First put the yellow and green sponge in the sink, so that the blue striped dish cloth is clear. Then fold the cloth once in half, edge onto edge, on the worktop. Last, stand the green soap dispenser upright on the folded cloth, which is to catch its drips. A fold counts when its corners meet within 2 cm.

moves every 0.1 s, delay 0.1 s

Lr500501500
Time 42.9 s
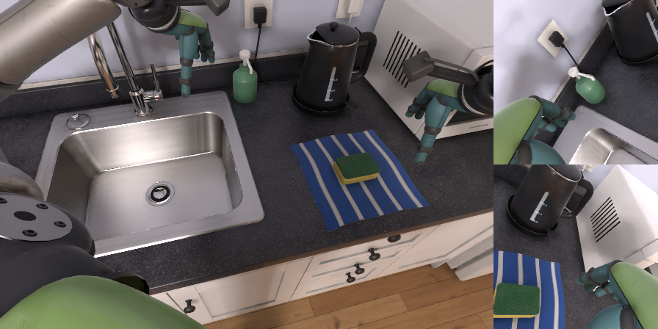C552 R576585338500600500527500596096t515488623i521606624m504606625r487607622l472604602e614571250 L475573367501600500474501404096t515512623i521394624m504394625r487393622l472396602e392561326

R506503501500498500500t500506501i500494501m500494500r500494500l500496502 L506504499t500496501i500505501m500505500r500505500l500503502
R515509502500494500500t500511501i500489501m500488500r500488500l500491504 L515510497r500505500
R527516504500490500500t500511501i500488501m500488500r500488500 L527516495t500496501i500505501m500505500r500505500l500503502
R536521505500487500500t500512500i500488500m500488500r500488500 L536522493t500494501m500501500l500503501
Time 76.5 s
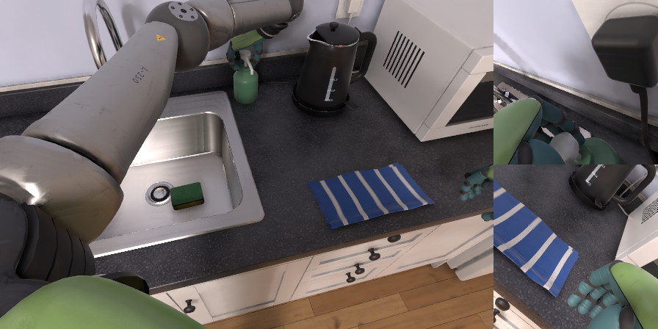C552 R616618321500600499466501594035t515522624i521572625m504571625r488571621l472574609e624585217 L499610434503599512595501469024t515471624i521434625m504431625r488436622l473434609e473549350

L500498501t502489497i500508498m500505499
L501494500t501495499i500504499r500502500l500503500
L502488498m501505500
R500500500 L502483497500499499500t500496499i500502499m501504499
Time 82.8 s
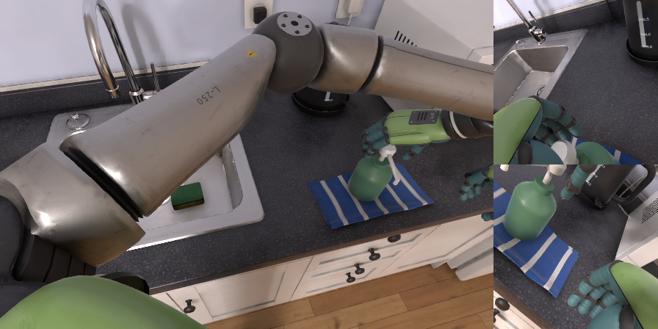C552 R616618321500600499466501594035t515522624i521572625m504571625r488571621l472574609e624585217 L574605346506599510589499453053t515487625i521419626m504419625r487418621l472416609e511545331

L498467497e498472498
L498456496e497463496
L501454489e500462490
L506458481e506463482
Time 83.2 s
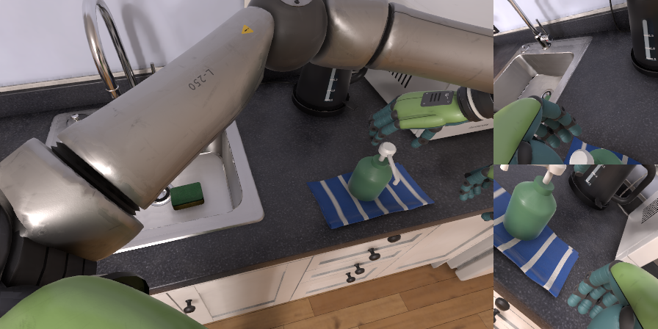C552 R616618321500600499466501594035t515522624i521572625m504571625r488571621l472574609e624585217 L573591344506599511588499453053t515487625i521419626m504419625r487418621l472416609e510534330

L510468477e510470479
L511478478e511480480
L507489486e508490487
L503497494
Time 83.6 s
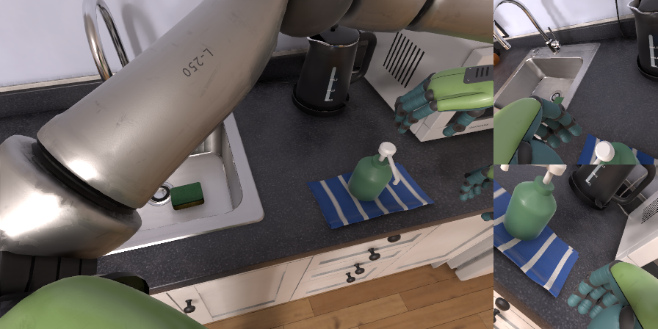C552 R616618321500600499466501594035t515522624i521572625m504571625r488571621l472574609e624585217 L577577335506599511588500453053t515487625i521419626m504419625r487418621l472416609e513521322

hold
hold
hold
hold
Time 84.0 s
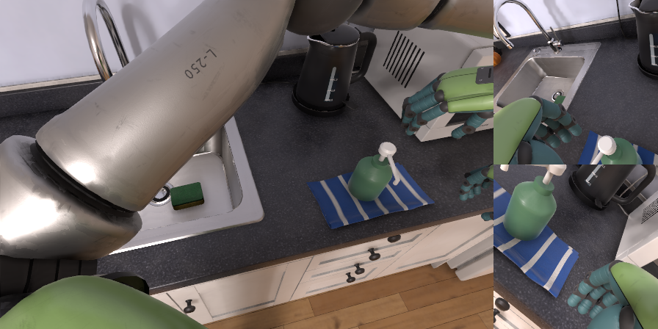C552 R616618321500600499466501594035t515522624i521572625m504571625r488571621l472574609e624585217 L578576334506599510588500453053t515487625i521419626m504419625r487418621l472416609e514520321

hold
hold
hold
hold
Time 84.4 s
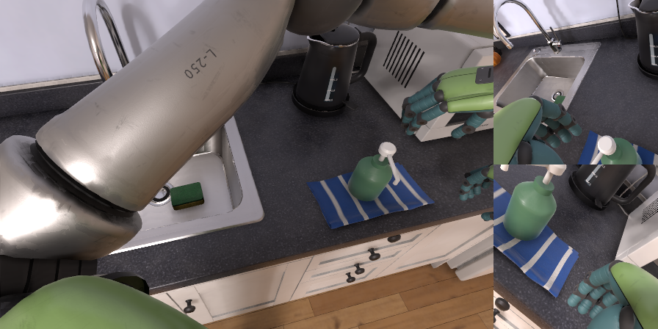C552 R616618321500600499466501594035t515522624i521572625m504571625r488571621l472574609e624585217 L578576334506599510588500453053t515487625i521419626m504419625r487418621l472416609e514520321

hold
hold
hold
hold
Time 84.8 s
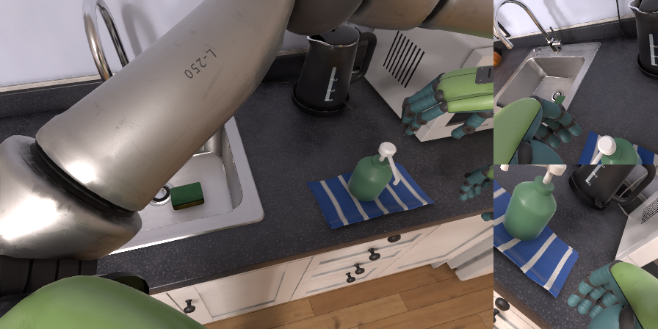C552 R616618321500600499466501594035t515522624i521572625m504571625r488571621l472574609e624585217 L578576334506599510588500453053t515487625i521419626m504419625r487418621l472416609e514520321

done
